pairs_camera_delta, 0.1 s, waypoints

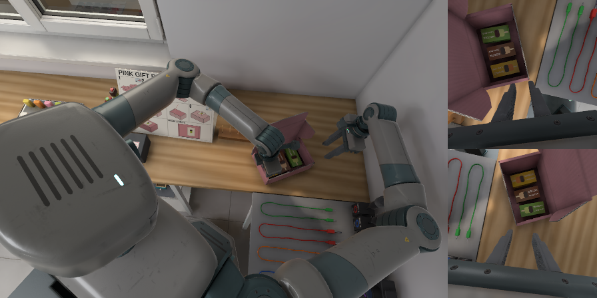R 406 3 987, -24 40 89, 5 -90 42, 46. L 168 81 976, 13 41 90, 27 86 -43, 30. Base. Camera 1056, 0 -43 -90

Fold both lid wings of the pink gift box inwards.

R: position x=-3 y=+2 z=-1 rotation rx=-0.3 ry=-0.4 rz=+0.1 | L: position x=+68 y=+6 z=+21 rotation rx=-1.8 ry=-7.9 rz=-0.2 | base forward=+0 left=+0 turn_left=+0.0
